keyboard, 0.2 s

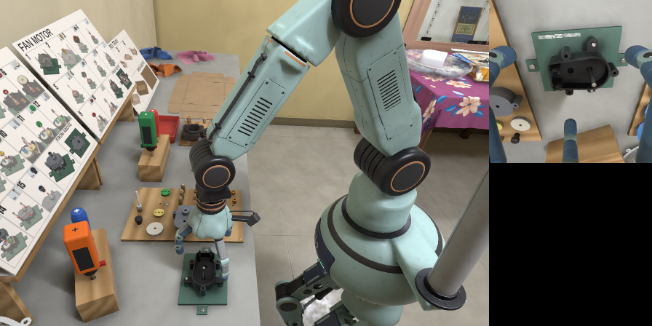R -34 587 437, 0 100 -1, -52 -1 -85, 123, tips 0 -69 147, 60 35 147, -60 34 147. Base. Camera 671, 5 60 80, 100 -8 0

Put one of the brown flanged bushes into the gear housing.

> d3 w14 x16 thumb 0 2 -1 index -8 -4 0 middle 8 -5 0
